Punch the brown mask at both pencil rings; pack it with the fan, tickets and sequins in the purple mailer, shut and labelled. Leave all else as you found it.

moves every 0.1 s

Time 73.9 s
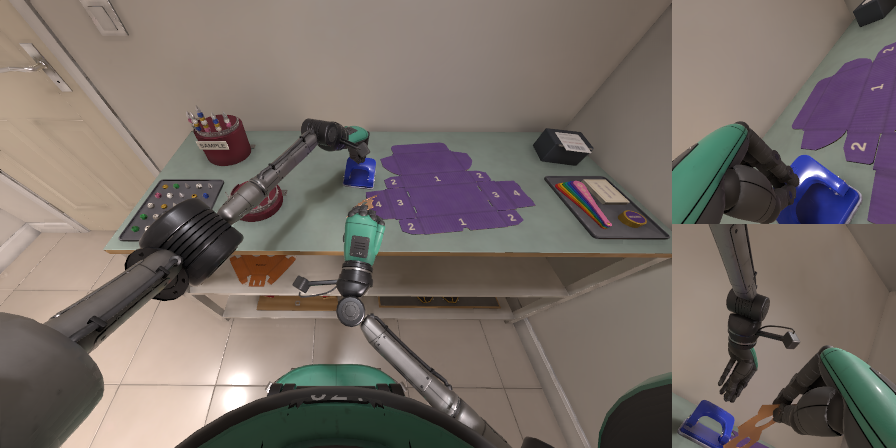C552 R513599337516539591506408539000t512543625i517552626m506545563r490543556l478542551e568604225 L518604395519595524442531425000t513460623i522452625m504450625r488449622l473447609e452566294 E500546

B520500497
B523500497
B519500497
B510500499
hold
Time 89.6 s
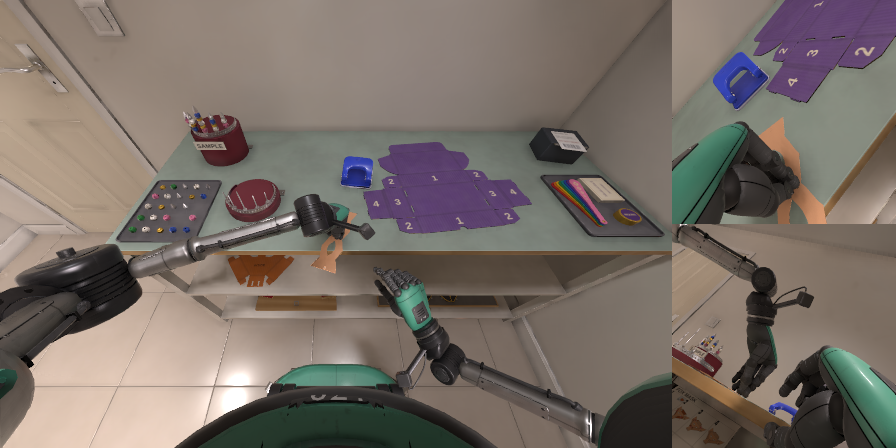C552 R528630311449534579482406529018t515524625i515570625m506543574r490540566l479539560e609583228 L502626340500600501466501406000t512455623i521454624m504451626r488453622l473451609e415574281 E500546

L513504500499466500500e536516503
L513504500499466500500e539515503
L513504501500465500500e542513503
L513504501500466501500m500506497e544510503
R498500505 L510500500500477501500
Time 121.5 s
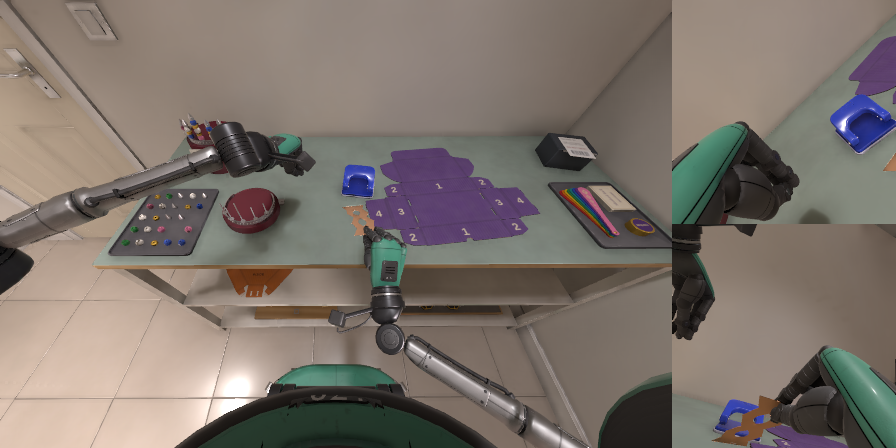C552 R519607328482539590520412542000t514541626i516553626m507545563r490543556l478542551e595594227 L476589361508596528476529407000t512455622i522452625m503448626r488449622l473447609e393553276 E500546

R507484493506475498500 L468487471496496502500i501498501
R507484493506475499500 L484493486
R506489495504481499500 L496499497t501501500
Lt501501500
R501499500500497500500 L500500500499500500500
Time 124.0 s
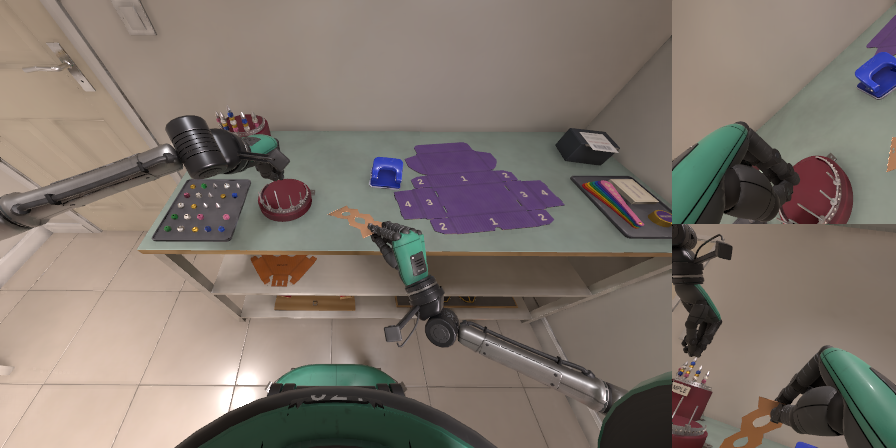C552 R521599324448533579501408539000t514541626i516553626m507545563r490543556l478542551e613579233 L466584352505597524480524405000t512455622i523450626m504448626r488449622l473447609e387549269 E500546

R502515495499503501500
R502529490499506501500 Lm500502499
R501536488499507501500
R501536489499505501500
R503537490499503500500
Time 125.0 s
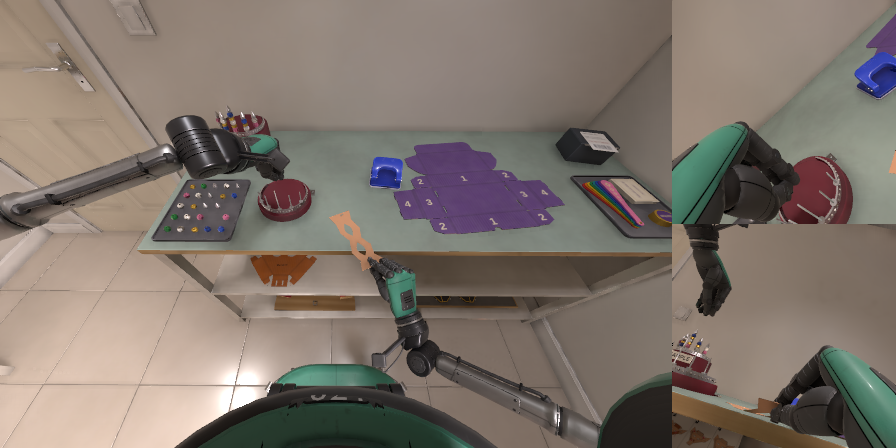C552 R523626318456534583506409540000t514541626i516553626m507545563r490543556l478542551e603588229 L466584352505597524480524405000t512455622i523450626m504448626r488449622l473447609e387549269 E500546

R500506500
hold
hold
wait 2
R501500500 Lt501501500
hold
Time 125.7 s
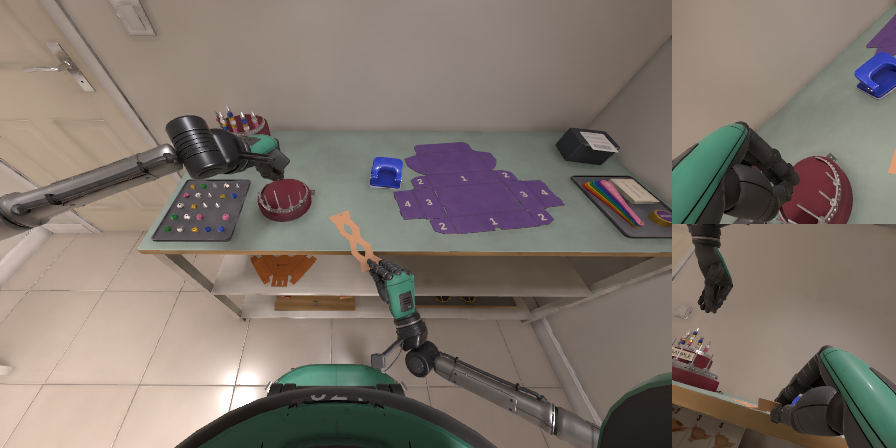C552 R524628318456534583506409540000t514541626i516553626m507545563r490543556l478542551e602589229 L466584352505597524480524405000t512455621i523450626m504448626r488449622l473447609e387549269 E500546

R501500500
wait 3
R500500500t503521492i503483493
Rt501506498i501500500m499497511
Rt500479502i501523503m498504537r500499502l500499501
Rt500455500i502542501m499539558r500498506l501498503
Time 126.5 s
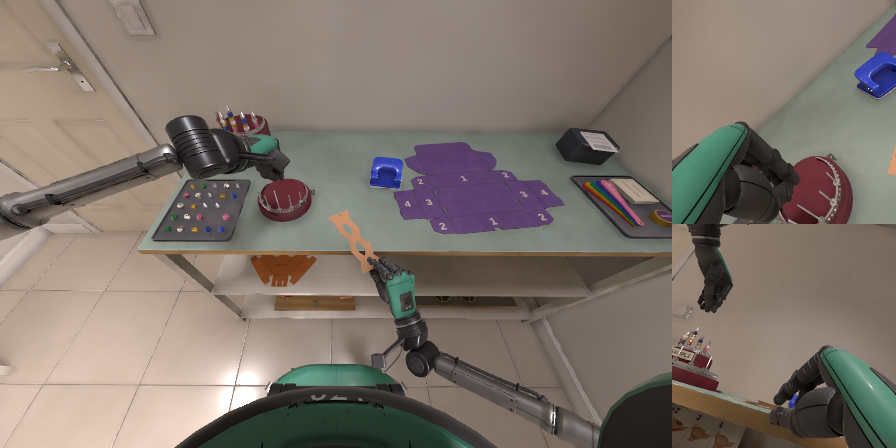C552 R524628318456534583506409540007t514532627i517565628m503543589r490542557l478541551e602589229 L466584352505597524480524405000t512456621i523450626m504448626r488449622l473447609e387549269 E500546

Rt501451498i505542499m503556549r500498508l501497505
Rt501466496i503529496m503551525l500500505 Li500501500m500502499
Rt501484496i503512497m500530504r500499505l500500505
Ri502507498m499514499r500500502
Rr500500501l501499503
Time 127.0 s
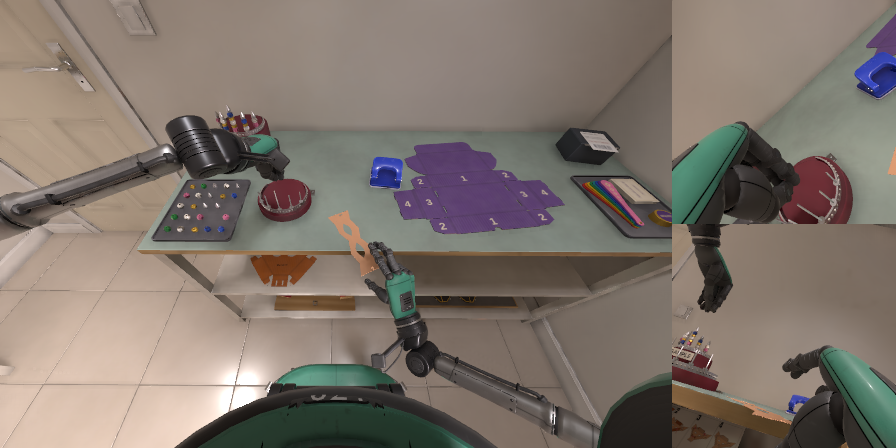C552 R524628318456534583506409540096t515488623i523604625m507604626r490540566l478539558e602589229 L466584352505597524480524405000t512456621i523451625m504448626r488449622l473447609e387549269 E500546

Rt500502501i501500500m499502499
R512498493t500510502i501495501m500496500 Lt501500501
R530496481t500509501i500496501m500496500e523480494 Li499500500
R536484477500500501500i500495500m500495500e531469493
R529467482t500503500i500496500m500496500
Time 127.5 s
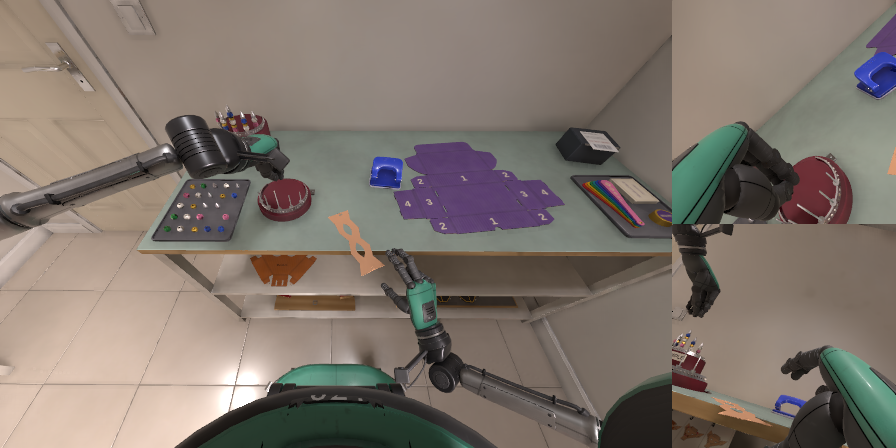C552 R535623311456534583507409541087t515497624i524598626m506600625r490540566l479539560e610581227 L466584352505597524480524405000t512455622i522450626m504448626r488449622l473447609e387549269 E500546

R519453490t500505500i500496500m500496500
R512448494t500505500i500496500m500495500
R506460497t500504500i500496500m500496500
R502481499t500505500i500496500m500495500
R500496500t500505500i500496500m500495500
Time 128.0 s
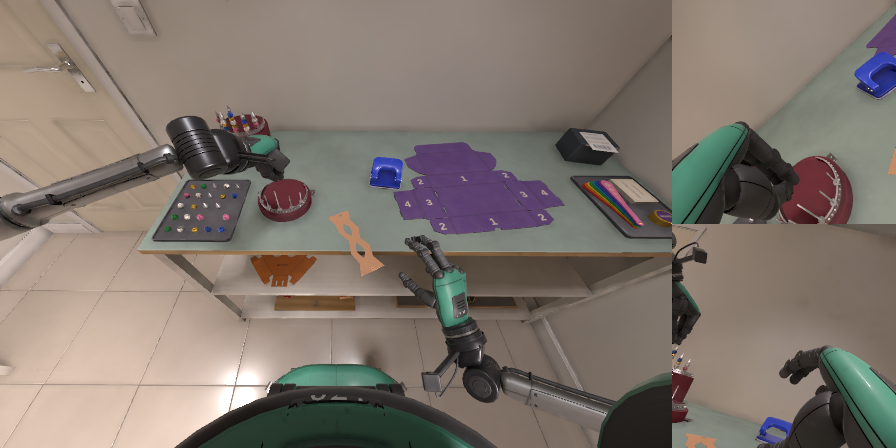C552 R539605309456534583506409541073t515505624i524592626m506593625r490540566l479539560e621565226 L466584352505597524480524405000t512455622i522450626m504448626r488449622l473447609e387549269 E500546

Rt500505500i500496500m500495500
Rt500504500i500496500m500495500
Rt500504500i500496500m500495500
R498500501500499500500t500504500i500496500m500495500
R494499504500498499500t500504500i500496500m500495500 Lt501501500
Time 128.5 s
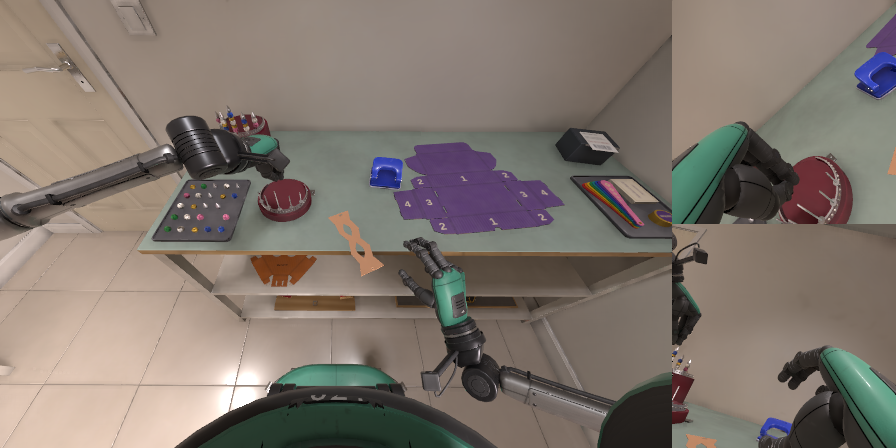C552 R539606309455534583506409541060t515511624i524586626m506585626r490540566l479539560e621566226 L466584352505597524480524405000t512455622i522450626m504448626r488449622l473447609e387549269 E500546

R489498508500496498500t500504500i500496500m500495500 Li500501500
R485497511501493498500t500504500i500496500m500495500
R481497515501491497500t500503500i500495500m500495500e495510503
R478496518500490495500t500503500i500495500m500495500e493512502
R476496520499490493500t500504500i500495500m500495500e492514503
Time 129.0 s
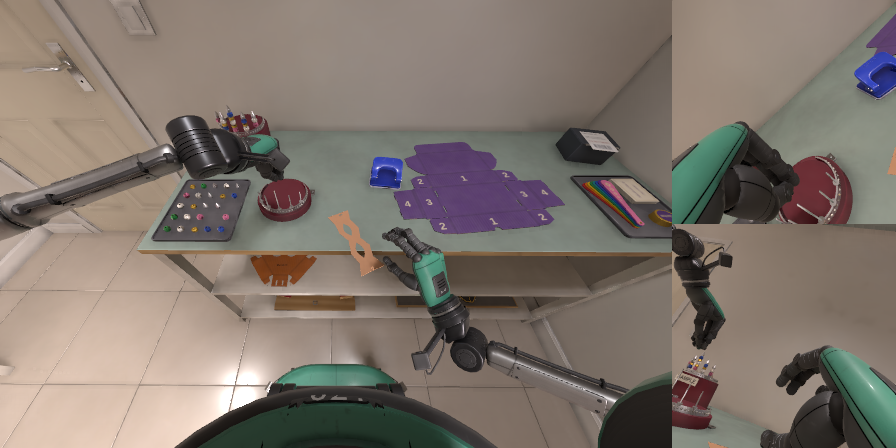C552 R529604316446536576495409540047t515516624i523578626m506577626r490540566l479539560e619570228 L466584352505597524480524405000t512456622i522451625m504448626r488449622l473447609e387549269 E500546

R476495523499489492500i500495500m500495500e491514506
R477497526499489490500t500504500i500495500m500495500e489516508
R480497530498490488500t499504500i500494500m500495500e487516510
R484497532496492487500t499504500i500494500m500495500e486517511 Li501499500
R490497535495495485500t500504500i500494500m500495500e485517512
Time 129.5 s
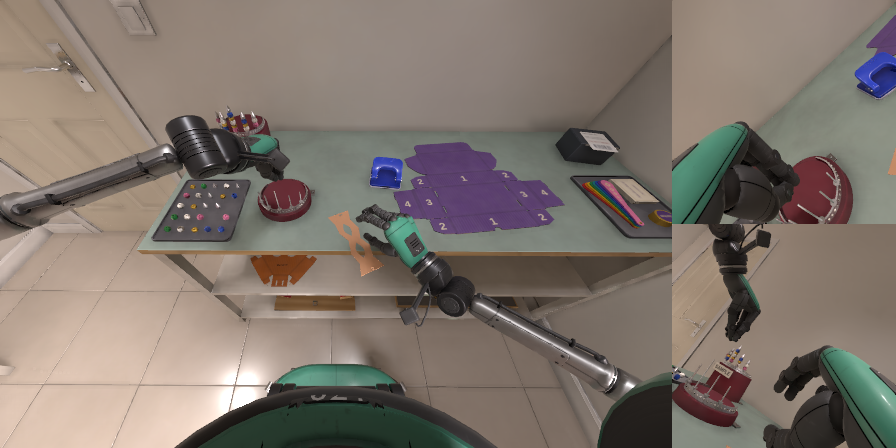C552 R518603331442551564470414541033t515522624i523570626m506569626r490540566l479539560e612579232 L466584352505597524480524405000t512456622i522451625m504448626r488449622l473447609e387549269 E500546

R497498537494497484500t500504500i500494500m500495500e484517513 Lm500502499
R504498538492500484500t500505500i500494500m500494500e483516514
R512498538490503485500t500505500i500494500m500494500e482515514
R519497538489506485500t500505500i500494500m500494500e481515515
R524496534488508486500t500505500i500494500m500494500e480514515
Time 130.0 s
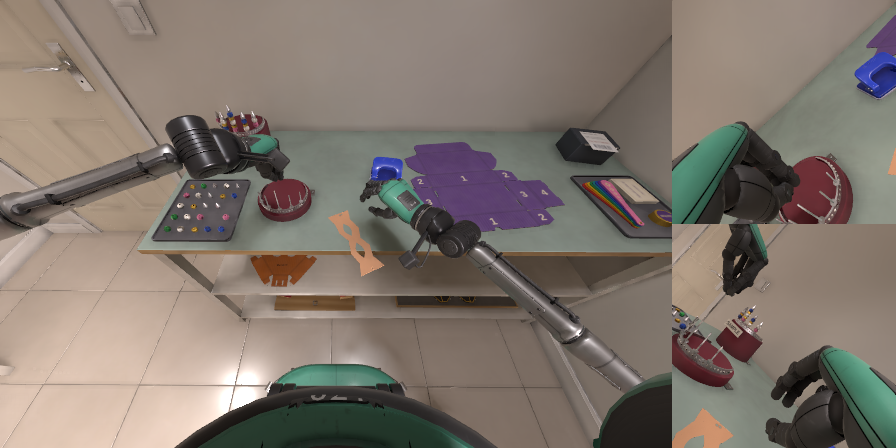C552 R523602350461574554450433556017t515529625i524560626m506560626r490540566l479539560e603587240 L466584351505597524480524405000t512456622i523452625m503449626r488449622l473447609e387549269 E500546

R529496530487510488500t500505500i500494500m500494500e480513515 Lm501502499
R531496526487512490500t500505500i500493500m500494500e480511514 Lt500501500
R532497520486512491500t500505500i500493500m500494500e481509514
R532496515486513493500t500505500m500495500e482507514
R530496511487512495500t500506500e484506513
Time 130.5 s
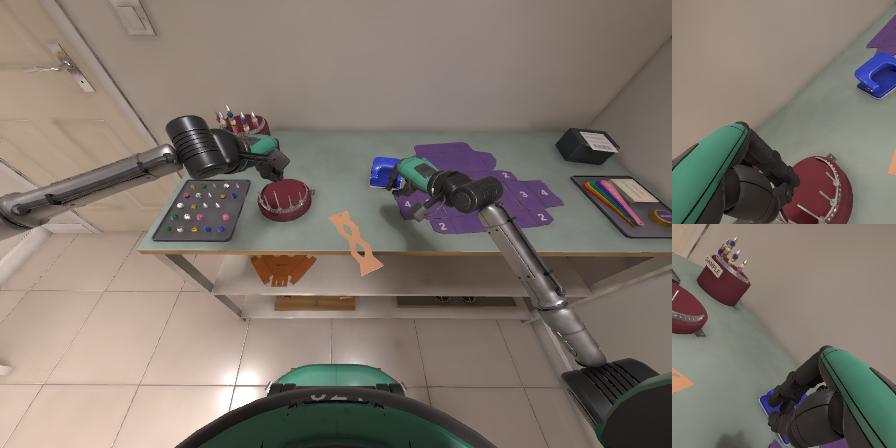C552 R540601360483591539456458579000t515536625i524551626m506551626r490540566l479539560e594592248 L466584352505597524480524405000t512457622i523452625m504449626r488449622l473447609e387549269 E500546

R527497507488511496500t500506500m500498499e485505512
R523497503489510497500t500506500e488503511
R519498501490509498500t500504499i500498499m500498499e490502509 Li501497501
R514498500492507499500t500507497i499496498m500497498r500500499l500500499e492502507
R509499499495505499500t500504498i499497499m500498499r500500497l500500497e494501505
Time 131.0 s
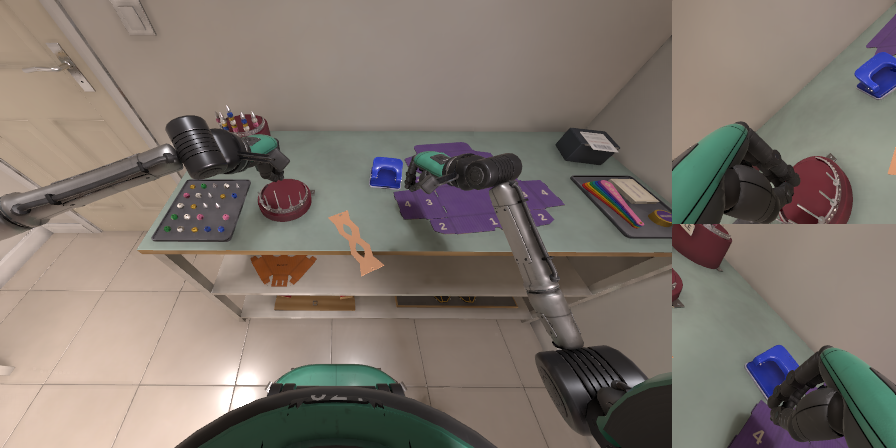C552 R550600361491597524468474591000t515541624i524550625m506550625r490540565l479539559e588594253 L466584352505597524480524405000t512457622i523451625m504449626r488449622l473447609e387549269 E500546

R505499499e497501502
Rr500500497l501501498
R500500500499500500500r500501498l500501498
Rr500501498
R500500500500500500500
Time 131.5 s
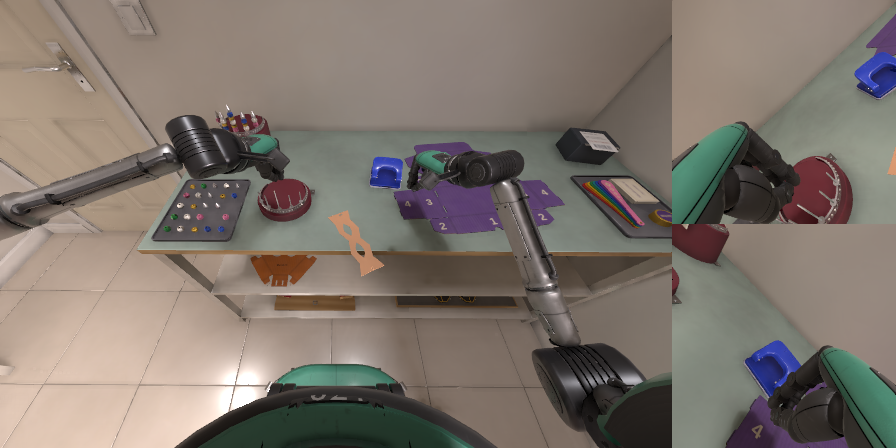C552 R551600361492597523469476592000t515541624i523550626m506550625r490541561l478540556e587594254 L466584351505597524480524405000t512457622i523451625m504449626r488449622l473447609e387549269 E500546

B500499500
Li500499500 B500495500
B500489500
B500481500
B500473500
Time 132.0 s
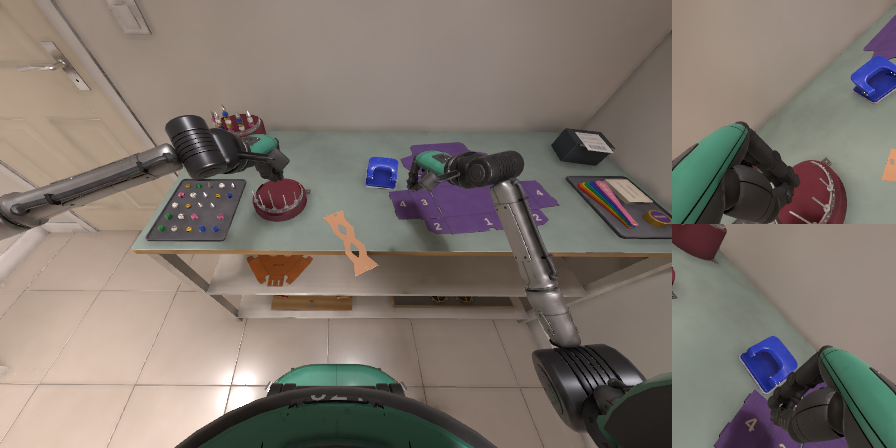C552 R552600361492597523469476592000t515541624i523550626m506550625r490541561l478540555e586594254 L466584351505597524480524405000t512457622i523453625m504449626r488449622l473447609e386549269 E500546

B500466500
B500460500
B500454500
B500449500
B500445500
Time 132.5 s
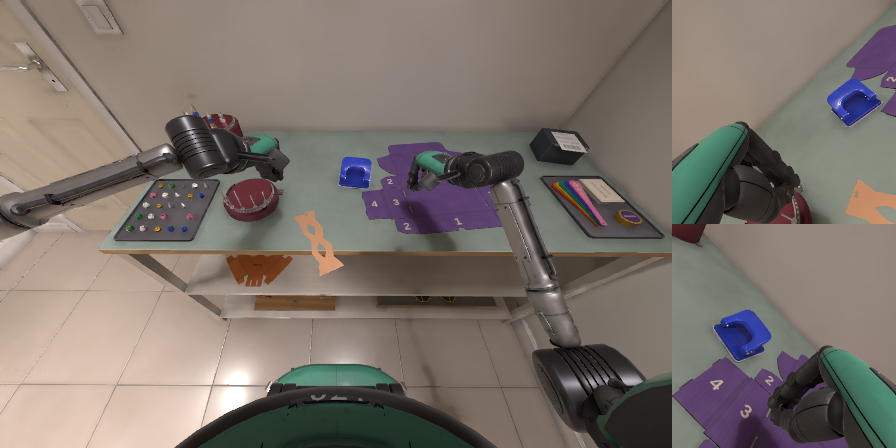C552 R551600361492597523469476592000t515541624i523550626m506550625r490541561l478540555e584594254 L466584351505597524480524405000t512457622i523453625m504449626r488449622l473447609e384549269 E500546

B500442500
B500439500
B499437499
B499435499
B500436500
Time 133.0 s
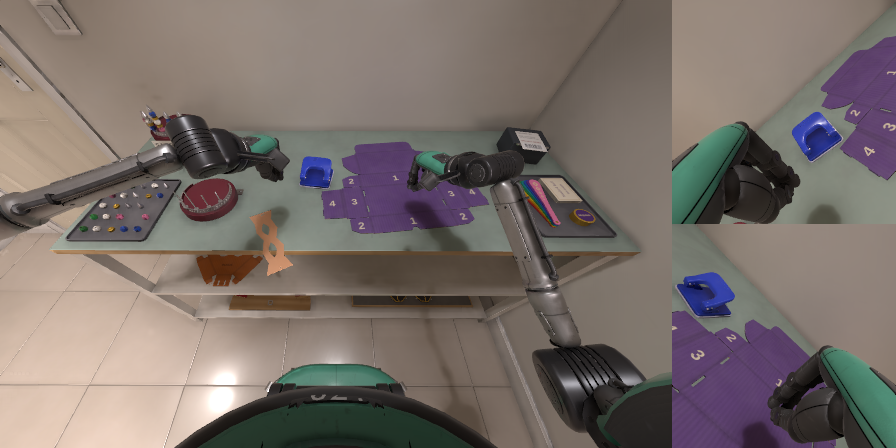C552 R551600361492597523469476592000t515541624i523550626m506550625r490541561l478540555e583594254 L466584352505597524480524405000t512457622i523453625m504449626r488449622l473447609e384549269 E500546

B500437500
B500439500
B500442500
B500446500
B500450500
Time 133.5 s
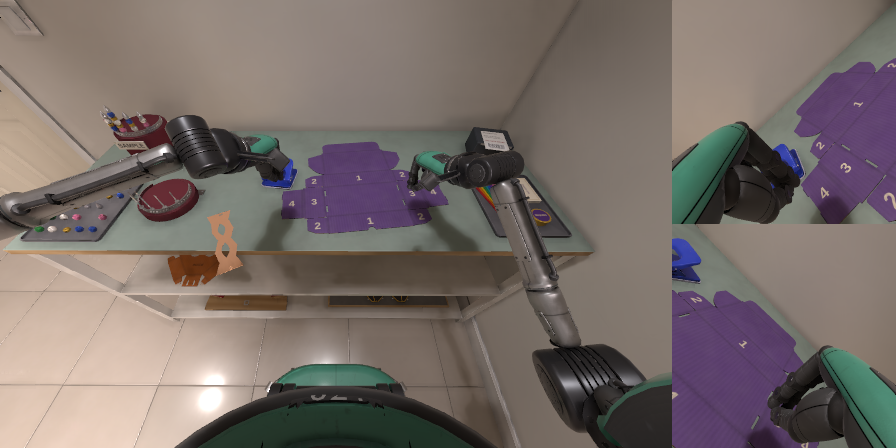C552 R551600361492597523469476592000t515541624i523550626m506550625r490541561l478540555e584594254 L466584351505597524480524405000t512457622i523453625m504449626r488449622l473447609e384549269 E500546

Li501497501 B500456500
B500462500
R498499500 B500468500
B500475500
B500483500
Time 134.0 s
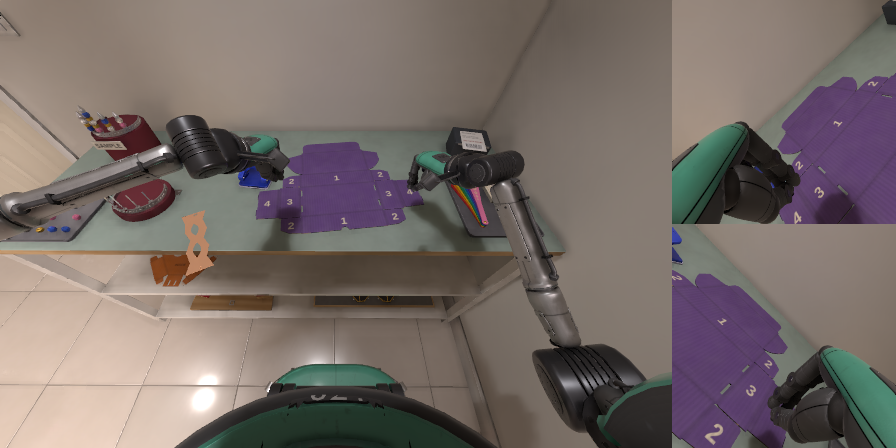C552 R551600361492597523469476592000t515541624i523550626m506550625r490541561l478540555e585594254 L466584351505597524480524405000t512457622i523451625m504449626r488449622l473447609e385549269 E500546

B500491500
Li500499500
hold
hold
hold
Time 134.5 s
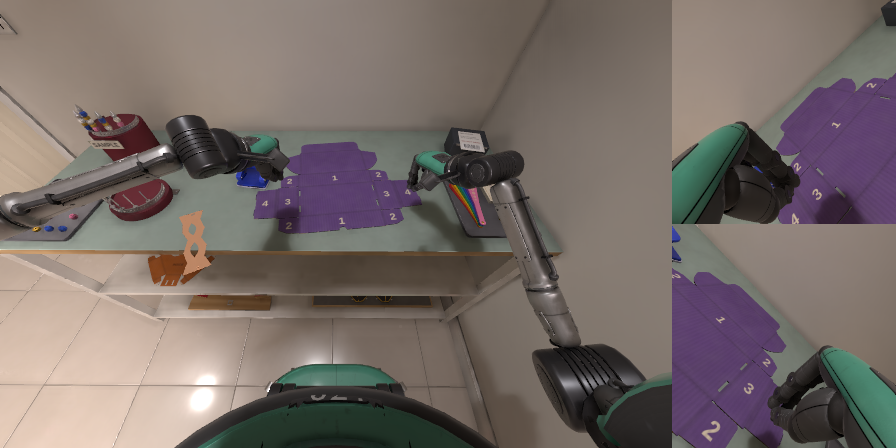C552 R551600361492597523469476592000t515541624i523550626m506550625r490541561l478540555e587594254 L466584351505597524480524405000t512457622i523453625m504449626r488449622l473447609e387549269 E500546

hold
hold
Li500497501
hold
hold
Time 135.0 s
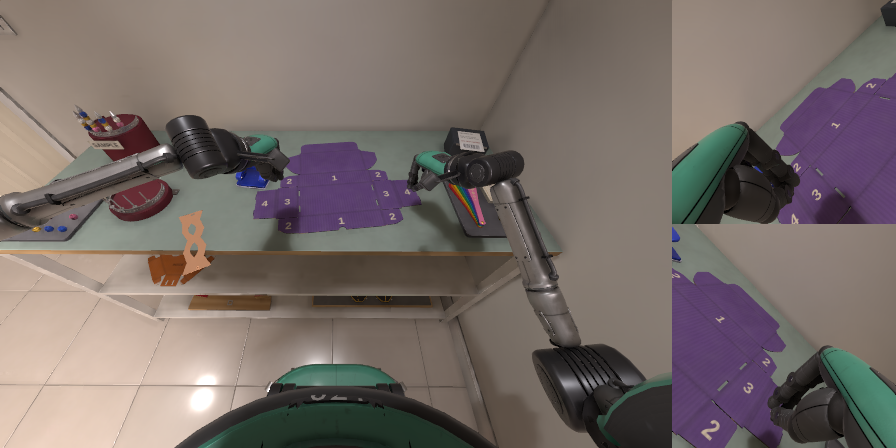C552 R551600361492597523469476592000t515541624i523550626m506550625r490541561l478540555e587594254 L466584351505597524480524405000t512457622i522451625m504449626r488449622l473447609e387549269 E500546

Lt500500499
R500500502 L500501501500501501500
R499504515 L495509514501507507500
R499510531 L489520529502515514500i500499500m500502499
R498513540 L486527537503519517500
R499513542 L485528539503520518500
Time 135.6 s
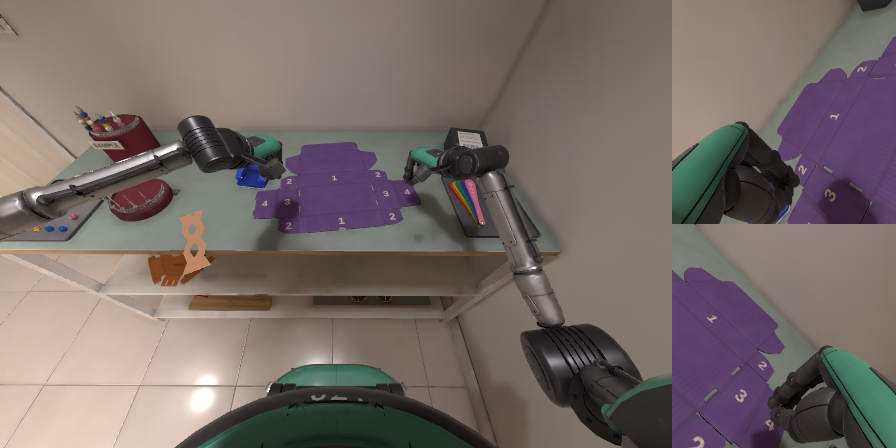C552 R551604371492597523469476592000t515541624i523550626m506550625r490541561l478540555e584592262 L461591361493596526460521411000t512458621i522452625m504450626r488449622l473447609e389550272 E500546

R498512542 L485527538503520519500
R499512541 L485526537503520519500
R499513541 L485527537503519518500
R499514541 L485527537504519518500e520498520
R499516539501500499500 L486529536504520518500
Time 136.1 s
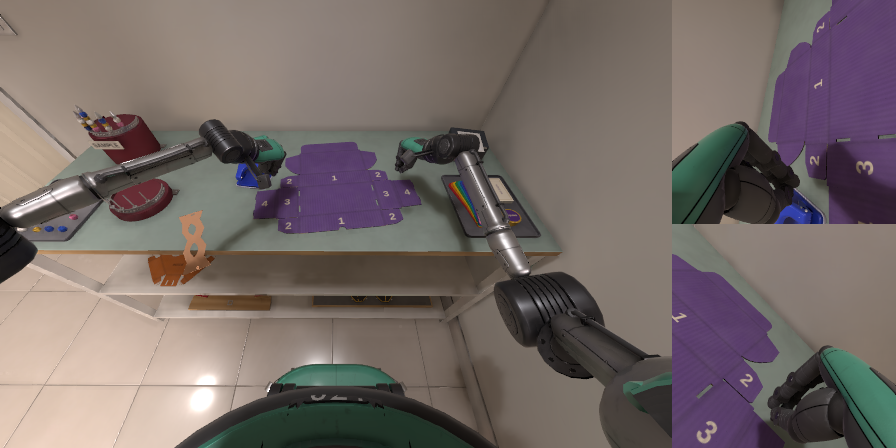C552 R550610391492597522469476592000t515541624i523550626m506550625r490541561l478540555e575583278 L453604380473590534430506429000t512458621i522453625m504450626r488449622l473447609e398550282 E500546

R499519536 L486531534503519517500
R499528525 L490538524502513512500
R499535515 L495543512502507507500
R500531506 L498536503
R501520501 L499522500
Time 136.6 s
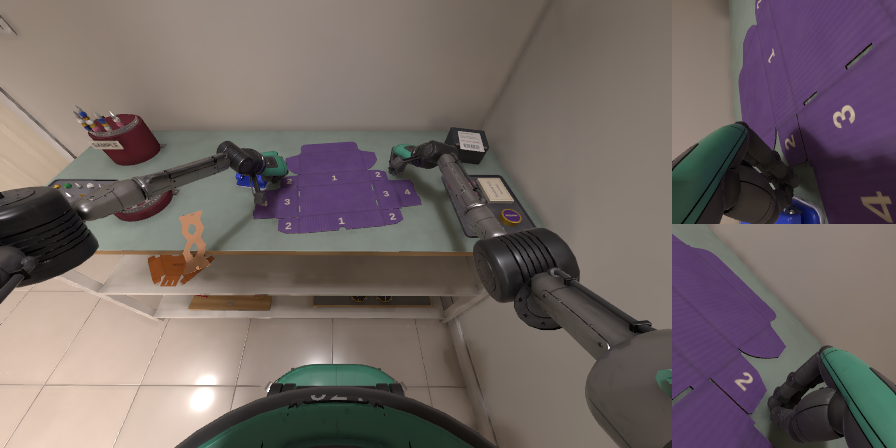C552 R549625405492597523469476592000t515541624i523550626m506550625r490541561l478540555e567573289 L448624393463582545415491447000t512458621i522453625m504450626r488449622l473447609e409555288 E500546

R501509499 L500509500
Rt501508497i499496498m500496498 L500505499t500499500
R500507500t501513495i498492496m499493496r500501498l501501499
Rt502515494i498491496m499492496r500501497l501501498 Lt500499500i501496501
hold
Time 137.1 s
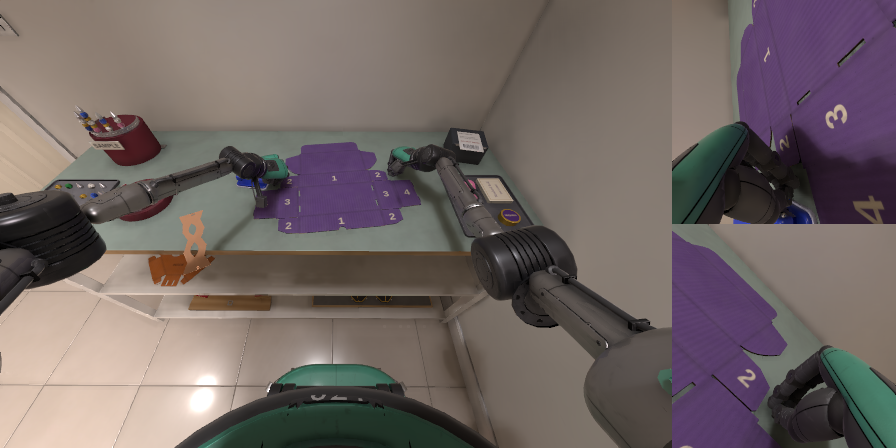C552 R549626406492597524469475592000t515544623i524550625m506550625r490542560l479540555e566573290 L448625394464581546415492447000t511459622i522454624m504450626r488449622l473447609e410556289 E500546

R500506499t502513495i497492497r500501497l500500498 L500504498t500499500
R501503493i497493497l500500498 L502503493
R501501484t502512494l500501498 L504501485
R501500475t501504497i499496498m499497498r499501498l500501498 L503501475i502496501
R499499468499499500500t500498500i500499500m499500500 L501501467
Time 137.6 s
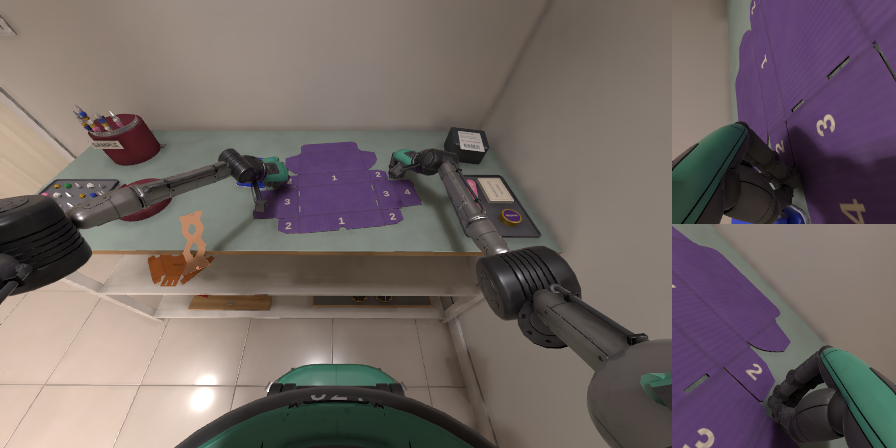C552 R549626399492597524469475592000t515544622i524550625m505549625r490543556l478542551e570580282 L449625388463581546415492447000t511458622i522453624m504450626r488449622l473447609e406556285 E500546

R499499466r500500501l500500501 L499501463i501496501
R499500466r500499503l501499503 L499501463499499500500e477497481
R499500467500499500500m501500500r500499504 L499501464t499500500
R499500467t501506498i499496499m501497499r500499503l501499502 L499501465499499500500
R499500467t500501500i500499499m501499500r500500499l501500500 L499501464
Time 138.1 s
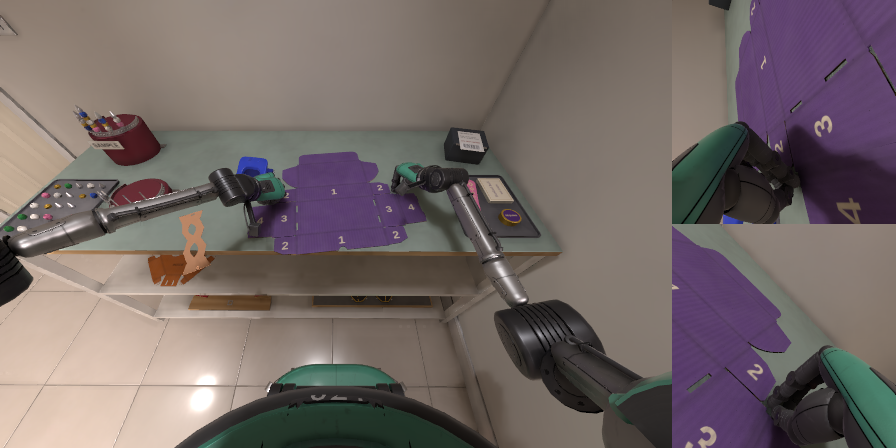C552 R549626382492597523467475591000t515543623i524550626m506550625r490542559l479541554e577592266 L449625370463581545416492447000t511458622i522453625m504450626r488449622l473447609e394556275 E500546

R498500467r500499500l500499500 L499501464
R499500468 L499501464499499500500
R499500469499499501500r500500501l500500501 L500500466
R500500480i499498499r500500501 L500500477i501497501
R499499493500499500500
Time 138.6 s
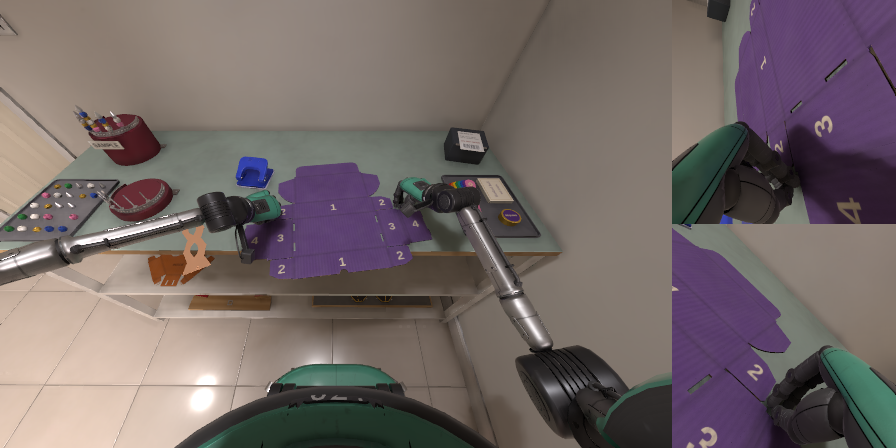C552 R549626367491597523467475591000t515542623i524551625m506550625r490541560l478540554e582596253 L448625353463581545416491446000t511458622i522453625m504450626r488449622l473447609e387556266 E500546

R499494502 L499494501
R499486504i499498500 L499486504
R500473501 L500472502
R501463498 L501463497i500498500
R501471497 L500471497
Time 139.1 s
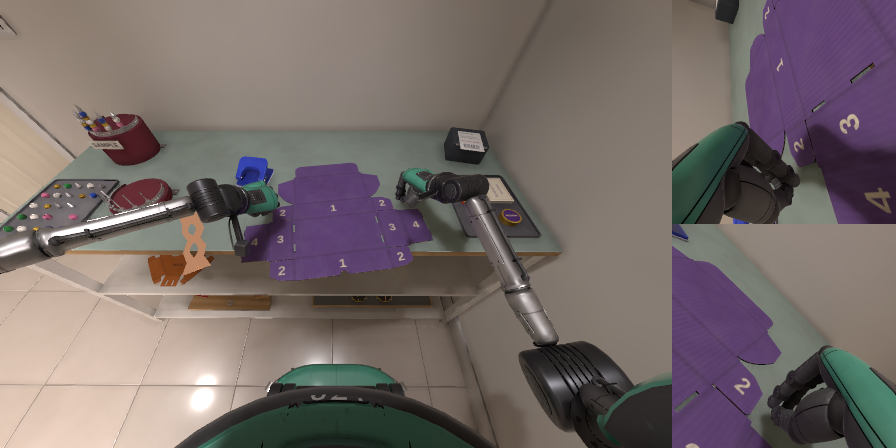C552 R549615367492597523466475591000t515542623i524550626m506550625r490541560l478540554e584595255 L448615353463581544416491446000t511458622i522452625m504450626r488449622l473447609e385551265 E500546

Rt500502499m500499499 L500489498
hold
Li500498501
hold
hold
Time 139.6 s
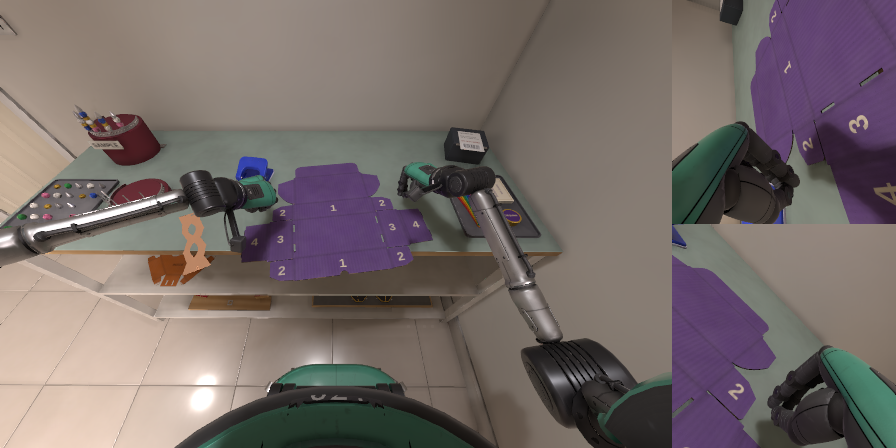C552 R549613367492597523466476591000t515542623i524550626m506550625r490541560l478540554e584595255 L448612353463582544416491446000t511458622i522452625m504450626r488449622l473447609e385550264 E500546

hold
R499499499 L501499500
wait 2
R500500500 Li499501500
hold
Rm500498499 B497500500
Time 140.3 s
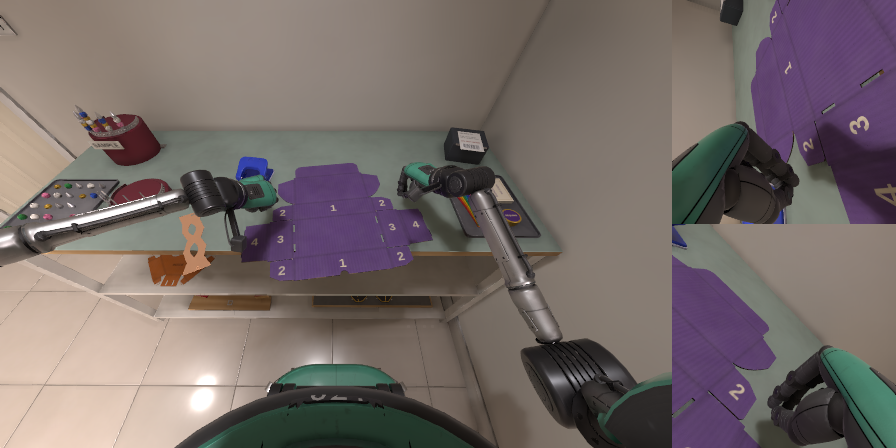C552 R549612367492597523466476591000t515542623i524550626m506550625r490541560l478540554e584595255 L449612353463582544416491446000t511458622i522451625m504450626r488449622l473447609e385551265 E500546

B487500499
B476501499
B473501498
B482501499
hold
